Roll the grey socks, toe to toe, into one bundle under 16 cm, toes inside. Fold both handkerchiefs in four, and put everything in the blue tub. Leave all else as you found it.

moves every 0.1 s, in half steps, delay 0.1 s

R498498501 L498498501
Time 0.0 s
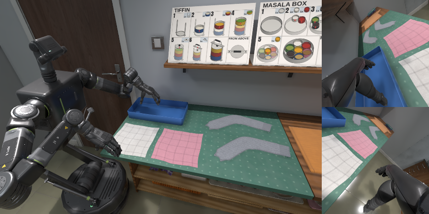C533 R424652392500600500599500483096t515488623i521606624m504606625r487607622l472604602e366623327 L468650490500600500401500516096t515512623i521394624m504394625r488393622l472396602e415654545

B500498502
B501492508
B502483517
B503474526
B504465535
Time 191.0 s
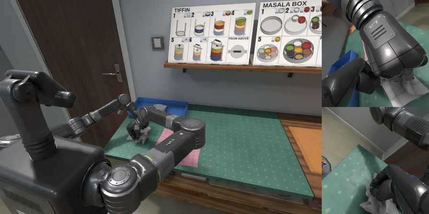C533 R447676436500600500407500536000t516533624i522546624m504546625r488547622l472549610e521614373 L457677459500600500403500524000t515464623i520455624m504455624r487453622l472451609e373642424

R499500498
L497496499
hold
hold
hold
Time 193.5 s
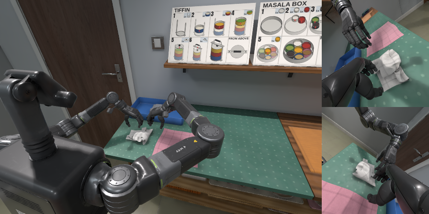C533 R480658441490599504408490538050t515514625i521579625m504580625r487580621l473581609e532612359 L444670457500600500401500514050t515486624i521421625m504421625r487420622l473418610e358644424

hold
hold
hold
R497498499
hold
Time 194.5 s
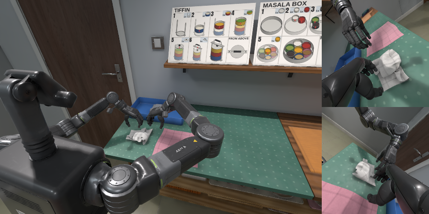C533 R479658441491599504408490538050t515514625i521579625m504580625r487580621l473581609e532612359 L444670457500600500401500514050t515486624i521421625m504421625r487421622l473419610e358644424

L495500496500466500500i500505500m500504500r500506500l500503500
L494500494500462500500t500501500i499500500m500501500l500504500
L494500494502460499500t501491499i499505500m500502500
L494500494502458499500t500499500i500502500l499500500
L495500496500458500500t500493499i500504499m500502500l500501500
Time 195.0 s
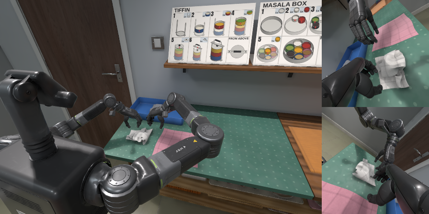C533 R479658441491599504408490538050t515514625i521579625m504580625r487580621l473581609e532612359 L443670457500600500401500484036t516477624i521428625m504425625r487427622l473424609e353646422

L495500496500458500500t501483496i500510498m500506499
L495500496500460500500t500502500i500499500m500501500
L494500494500458500500t499507502i500496501
L494500494500458500500m500498501
L494500494500458500500
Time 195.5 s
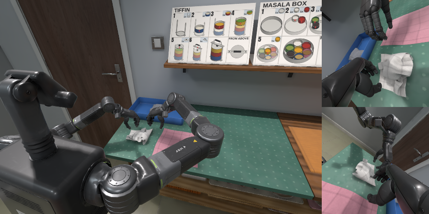C533 R479658441491599504408490538050t515514625i521579625m504580625r487580621l473581609e532612359 L442671456500600500413500450033t515476624i521429625m504428625r487427622l473425610e351649420

L495500496500460500500
L494502494500458500500
L494502494500458500500
L494500494501458502500
L495498496501458502500
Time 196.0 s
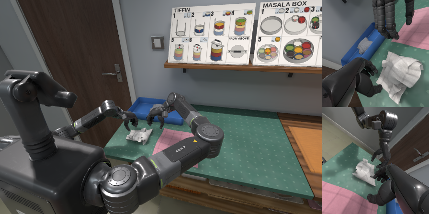C533 R479658441491599504408490538050t515514625i521579625m504580625r487580621l473581609e532612360 L440671455501600500436500423036t515479625i521428625m504427625r487427622l473425610e353652418

L497500495500460500500
L495500496500460500500
L495500496500462500500
L495500496500464500500
L495500496500468500500
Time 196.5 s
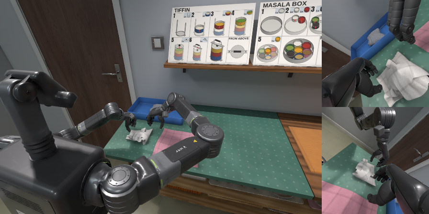C533 R479658441491599504408490538050t515514625i521579625m504580625r487580621l473581609e532612360 L439672455501600500466500406036t515479625i521428625m504427625r487427622l473425610e359655417

L495500496501474502500
L496498498501482502500
L496498498500490500500
L499498498500496500500
hold
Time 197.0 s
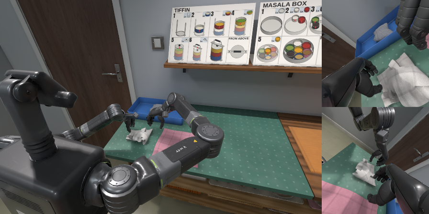C533 R479658441491599504408490538050t515514625i521579625m504580625r487580621l473581609e532612360 L439672454500600500482500402036t515479625i521428625m504427625r487427622l473425610e363656416

L499498498
hold
L497508499
L497526499
L496540498
